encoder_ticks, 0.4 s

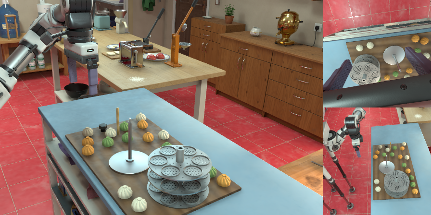R joints -28 119 53 111 47 108 80, 488 -217 393, 0 0 -100, 0 100 0, 110. Torso joints 658. Base. Camera 109 -1021 706, 59 71 -40, 78 -63 4
1729,3407,2657,3314,2585,3273,2958,110,658,0,0,2048

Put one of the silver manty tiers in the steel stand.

1728,3408,2656,3314,2585,3273,2958,110,658,28,-64,2047
